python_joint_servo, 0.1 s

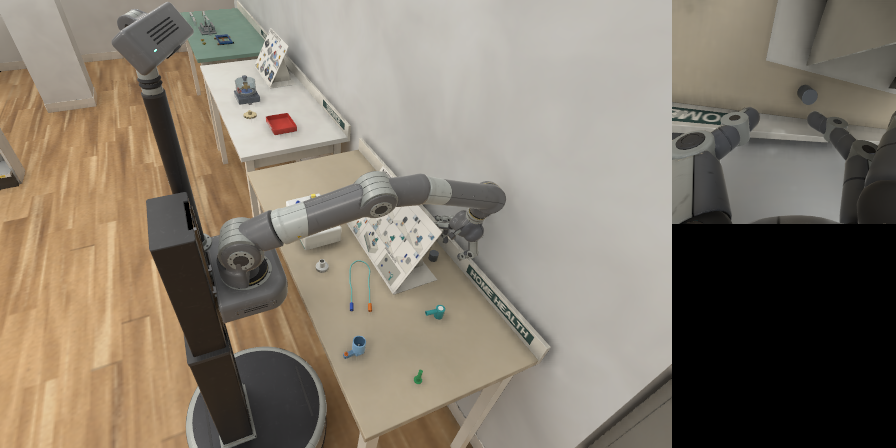R joints 13 65 14 46 -26 88 -136, 791 -28 151, -4 22 -97, -24 94 23, 56, tips 0 -41 176, 30 124 158, 0 38 178, -30 123 159. Torso joints 847. Base. Camera 0 -812 1169, 29 69 -67, 93 -36 3
arm.servo_j([0.219, 1.127, 0.253, 0.803, -0.459, 1.538, -2.368])
arm.gripper.move(0.056)
arm.move_thumb(0.000, -0.041, 0.176)
arm.move_index(0.030, 0.124, 0.158)
arm.move_middle(0.000, 0.038, 0.178)
arm.move_ring(-0.030, 0.123, 0.159)
torso.move(0.847)
base.move(0.000, 0.000, 0.000)

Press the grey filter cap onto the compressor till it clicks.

arm.servo_j([0.224, 1.173, 0.264, 0.790, -0.451, 1.493, -2.390])
arm.move_index(0.030, 0.125, 0.157)
arm.move_ring(-0.030, 0.125, 0.157)
